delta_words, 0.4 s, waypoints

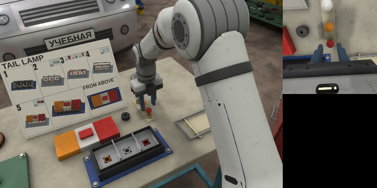R -8 565 619, 0 100 -1, 90 0 44, 38. Camera 639, -4 64 77, 100 6 0

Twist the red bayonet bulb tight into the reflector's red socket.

R right 2 down 29 near 1 tipaway 0
